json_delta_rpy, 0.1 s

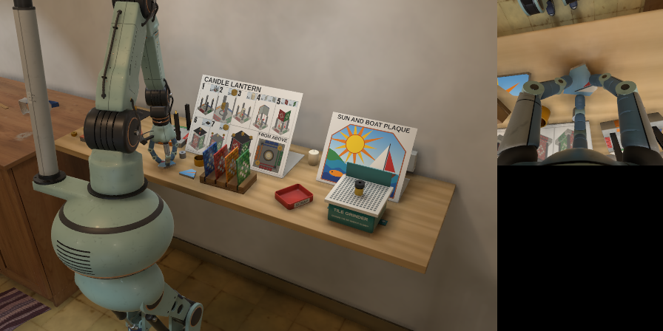R 309 93 25, 0 0 -100, 68 73 1, 32, tips 0 -22 146, 22 12 147, -22 12 147. Base. Camera -868 -815 848, 78 38 -51, 43 -90 -2

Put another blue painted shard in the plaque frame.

{"arm": {"position": {"x": -1.8, "y": 4.3, "z": 10.4}, "rotation": {"roll": 0.0, "pitch": 0.0, "yaw": 0.5}, "grip": 0.12}}
